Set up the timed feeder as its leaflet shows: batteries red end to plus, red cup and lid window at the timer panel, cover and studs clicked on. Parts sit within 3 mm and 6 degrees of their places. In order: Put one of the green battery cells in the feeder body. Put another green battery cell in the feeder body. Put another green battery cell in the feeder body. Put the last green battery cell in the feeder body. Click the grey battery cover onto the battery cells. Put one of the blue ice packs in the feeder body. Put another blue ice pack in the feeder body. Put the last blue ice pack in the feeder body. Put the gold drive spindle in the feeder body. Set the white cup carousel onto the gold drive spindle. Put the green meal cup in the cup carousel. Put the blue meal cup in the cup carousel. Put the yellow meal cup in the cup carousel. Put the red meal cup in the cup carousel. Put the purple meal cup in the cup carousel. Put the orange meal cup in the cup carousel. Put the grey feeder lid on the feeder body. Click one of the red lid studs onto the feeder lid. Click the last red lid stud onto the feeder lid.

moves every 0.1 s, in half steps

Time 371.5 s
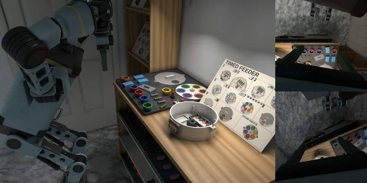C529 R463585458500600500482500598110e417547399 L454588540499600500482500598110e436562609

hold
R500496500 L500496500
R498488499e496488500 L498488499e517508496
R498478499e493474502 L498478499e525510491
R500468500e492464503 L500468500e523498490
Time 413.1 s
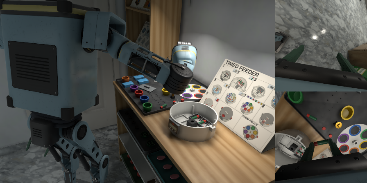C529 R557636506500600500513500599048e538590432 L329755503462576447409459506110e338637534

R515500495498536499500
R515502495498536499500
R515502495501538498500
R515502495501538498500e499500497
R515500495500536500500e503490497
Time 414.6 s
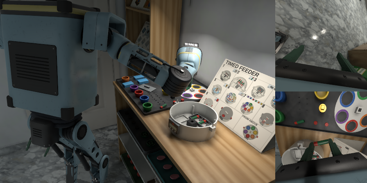C529 R565637504500600500570500571048e537592432 L329755503462576447409459506110e338637534

B501500499
B503499490
R500500500 B507496473
B512492455
B515490443
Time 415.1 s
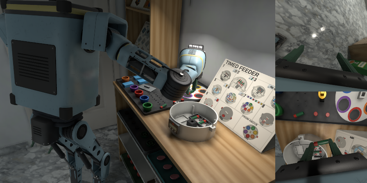C529 R569636491500600501577500564048e535592425 L335755513458576451410459515110e344637541

B516489440
B515490443
B512492454
B508495470
B503498488
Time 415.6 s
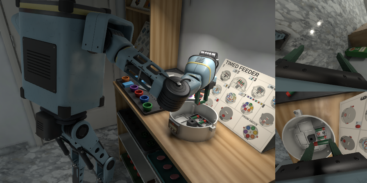C529 R576637468500600501586500550048e529592407 L348755529450576459414459530110e364637556

hold
hold
hold
hold
hold
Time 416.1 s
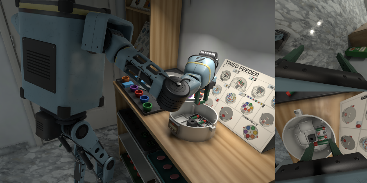C529 R575637468500600501586500550048e529592406 L348755529450576459414459529110e364637556

hold
hold
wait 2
R500500500498502499500
hold
R500500500500500500500
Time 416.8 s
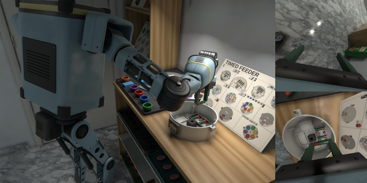C529 R575637468500600500587500550048e530592406 L348755529450576459414459529110e364637557

hold
hold
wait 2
R500518500503498499500
R499540497
R500560496
